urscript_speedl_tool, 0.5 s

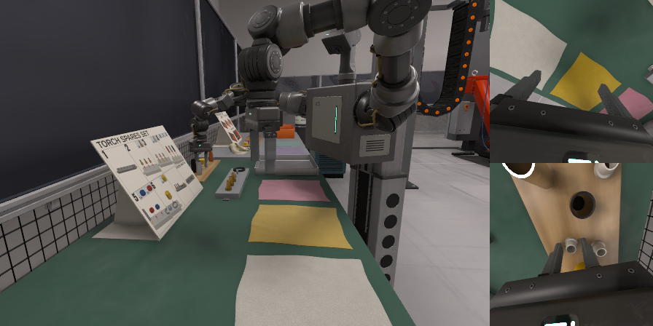R -232 318 1343, 0 100 -1, -100 1 10, 34. L 35 133 584, 0 100 0, -22 0 98, 110. Base. Camera 349, -1 23 97, 100 3 0

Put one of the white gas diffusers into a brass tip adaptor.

speedl(in_tool([0.000, 0.000, 0.000, 0.00, 0.00, 0.00]), a=5) # right
rq_move(255) # right
speedl(in_tool([0.000, 0.000, 0.000, 0.00, 0.00, 0.00]), a=5) # left
rq_move(0) # left
set_base([0.000, 0.000, 0.000])
